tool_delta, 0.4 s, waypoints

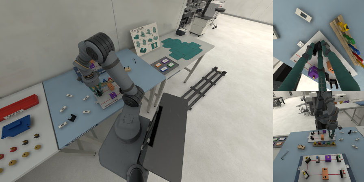R -316 631 434, -1 100 0, -61 -1 79, 31. Base. Camera 664, 0 81 58, 100 0 0

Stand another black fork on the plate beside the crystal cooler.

R500500500500500500513
